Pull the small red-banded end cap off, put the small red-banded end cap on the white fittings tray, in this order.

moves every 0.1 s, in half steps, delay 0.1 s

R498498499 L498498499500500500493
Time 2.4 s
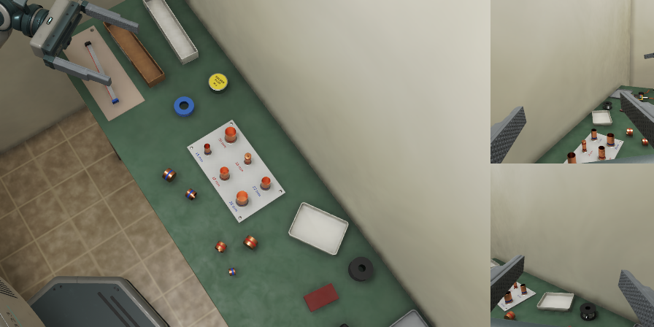C570 R553764249521507597594524478128e486825184 L442754404594507466466494406128e321805399

L509506492501496503500
L528518479501492510489
L553536461501484519500
L575552446501478526488
L590562436503474532500e555486520
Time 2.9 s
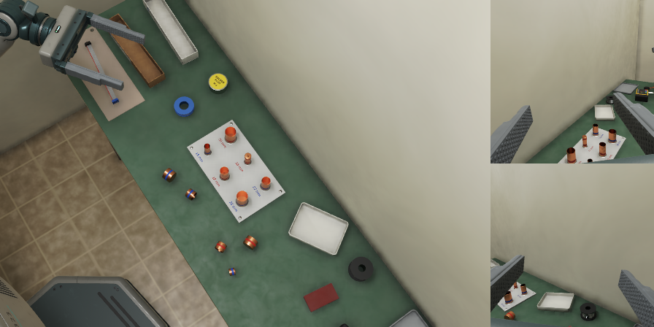C570 R553764249521507597594524477128e486825184 L448758401595514471472492404098e322804400

L595568432503474534488e588496519
L595568435503472534500
L596570438502472533489
L594572441502470533500
L592574440503470534488
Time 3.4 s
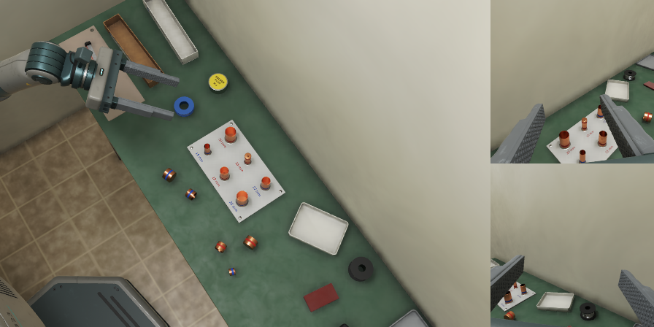C570 R554764249521507597594524477128e486825184 L469774387592538491494490401075e340803403

L590576444503470534500
L588578447503472534489
L587584453503472534500
L584590458503472534500
L575590467503474532500
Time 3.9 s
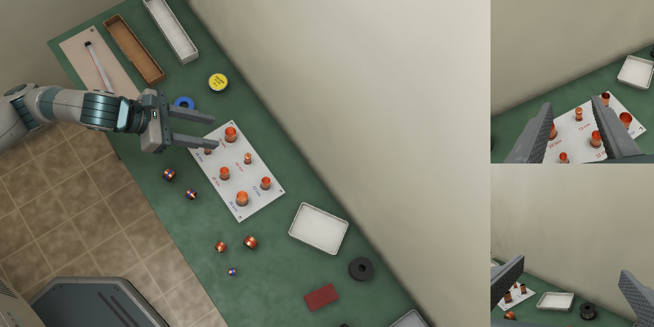C570 R554764249521507597594524477128e486825184 L490792375579560510518493402052e373804397

L564584477503476527500
L547572490503480523500e568494466
R495496501 L532558497502486517500e545482487
L517538503500490512500e522478501
Le510484506
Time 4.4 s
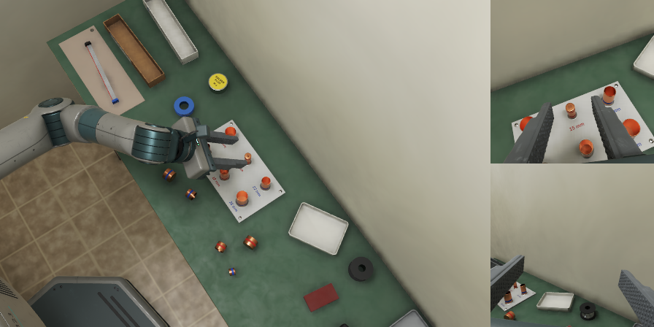C570 R554764249521507597594524477128e486825184 L502808372564573523534500406052e393804388

L499506502
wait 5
L496496500
hold
L496496500
hold
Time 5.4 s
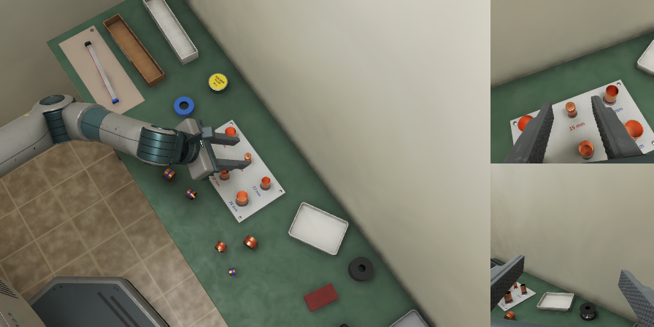C570 R553764249521507597594524478128e486825184 L502810372563574523535500406052e394802389

hold
L507518508500500500493
L516538516500500500486
L523554520
L524554518501500498497
L519546511
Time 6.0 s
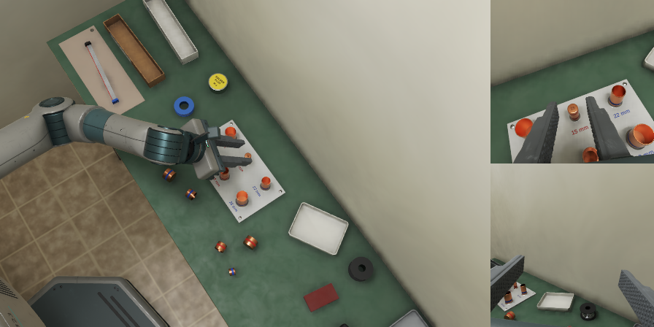C570 R553764249521507597594524477128e486825184 L506816375562575523535500406035e393803388

L514534508
L510520503
L505512503
hold
hold
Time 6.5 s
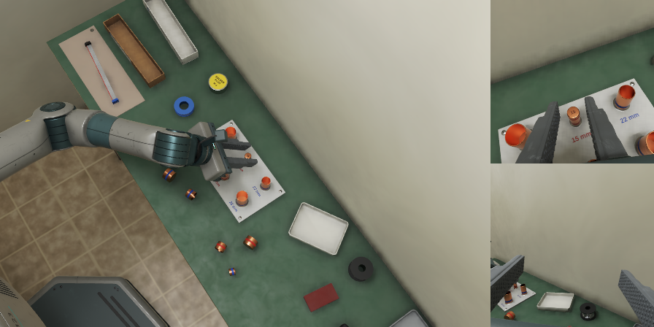C570 R553764249521507597594524477128e486825184 L509823376563574524535500406035e393806387

hold
L496498500500500500465
hold
hold
L497498501
hold
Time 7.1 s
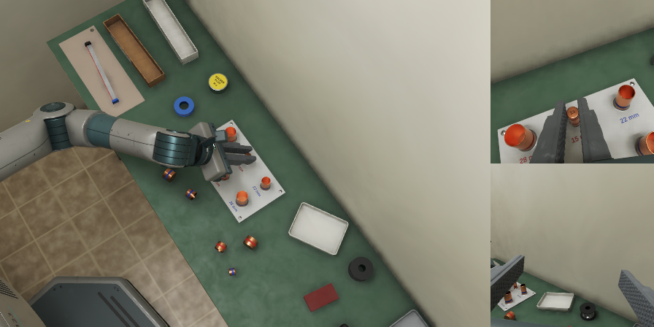C570 R553764249521507597594524477128e486825184 L509823376563574524535500406016e393806387

hold
L497492501
L497486501
L497474501
L497462501
L497454501
L497454501
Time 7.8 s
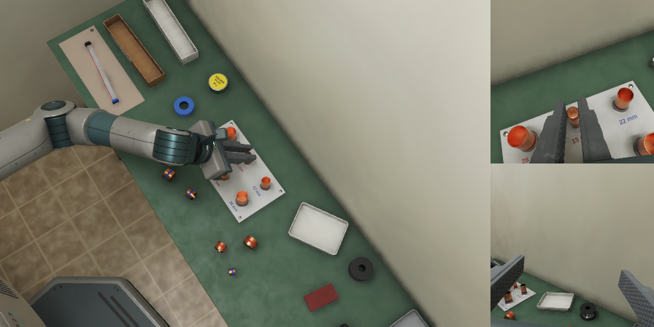C570 R554764249521507597594524478128e486825184 L509820376563574524535500406016e394805387

L498468499
hold
hold
hold
L515496481
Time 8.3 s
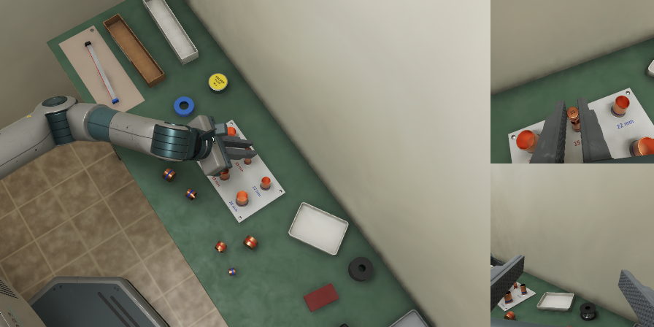C570 R553764249521507597594524478128e486825184 L509814376563574524535500406016e396802388

L536496461
L562494432
L580496414e583472449
L588498403500502500500e589456450
L591500402e589440454
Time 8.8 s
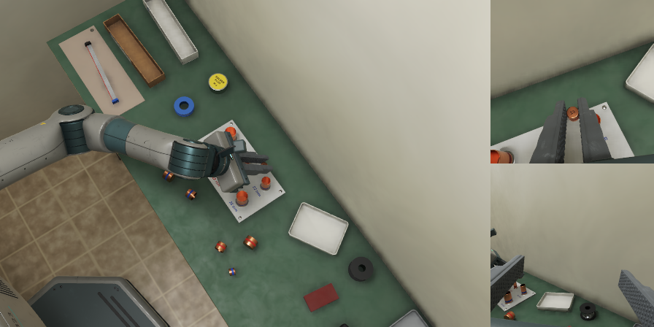C570 R554764249521507597594524477128e486825184 L520814364562574524535500406016e406800382

L591506402e587432453
L591510402e587430446
L591518402e584428438
L587528405e577428434
L574542420e566434439
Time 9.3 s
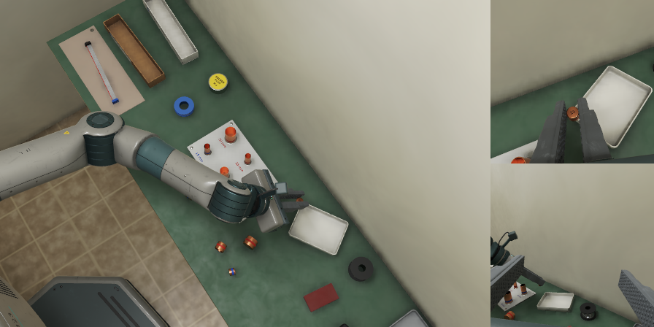C570 R553764249521507597594524477128e486825184 L541817343562575523535501406016e425785370

L556552440e547462442
L534554464
L515552481
L504540493
L499528497
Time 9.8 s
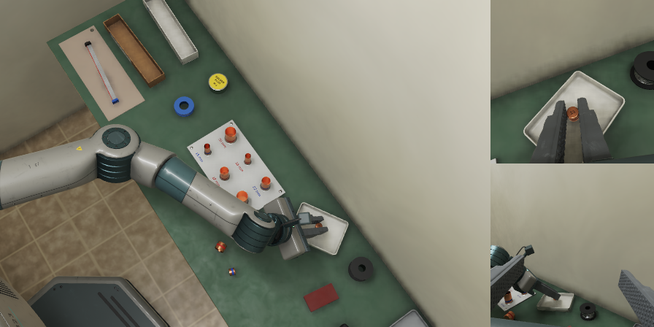C570 R553764249521507597594524477128e486825184 L551828333563574523535500406016e435778359

hold
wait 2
L496498500
hold
L497498501500500500520
hold
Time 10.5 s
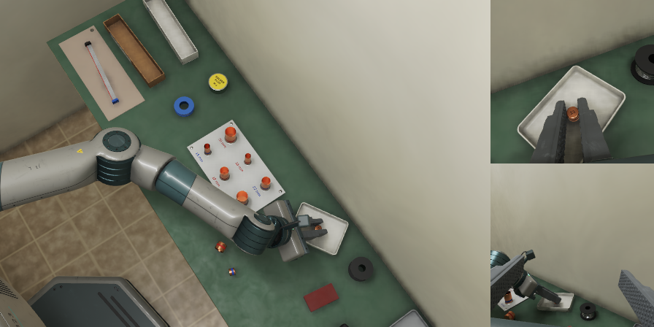C570 R553764249521507597594524477128e486825184 L552831332563574523534500406016e434780358

hold
hold
L496494500
L492476498
L486454496
L473420491
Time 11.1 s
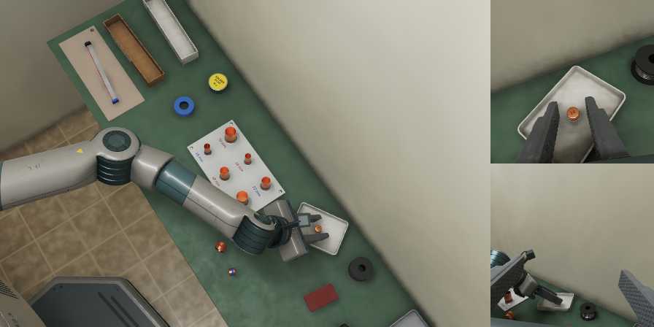C570 R554764249521507597594524478128e486825184 L551830332563574523534500406036e434780358

L460400486
L453394485
L457408487
L470440492
L484472495500500500500
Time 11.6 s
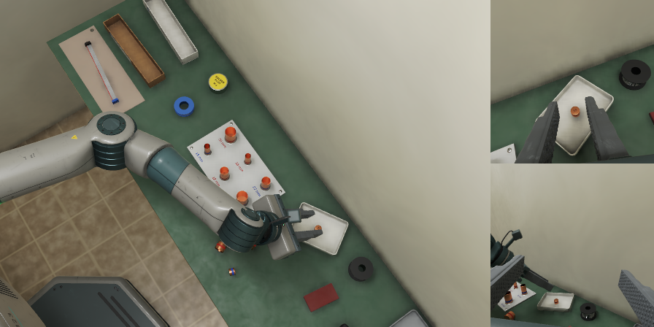C570 R553764249521507597594524478128e486825184 L544811330563574523534500406036e434772365

hold
hold
hold
hold
hold
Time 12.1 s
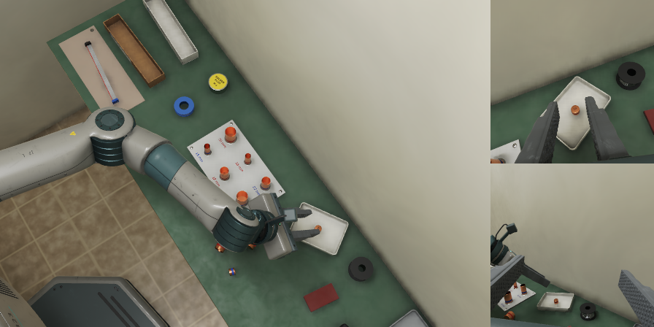C570 R554764249521507597594524478128e486825184 L543808329563574523534500406036e434771366

hold
hold
hold
hold
hold
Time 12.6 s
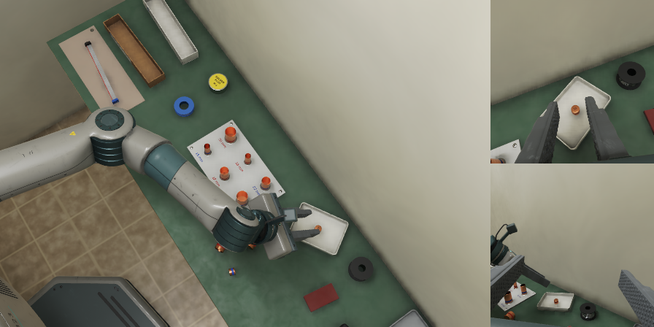C570 R553764249521507597594524478128e486825184 L543808329563574523534500406036e434771366

done
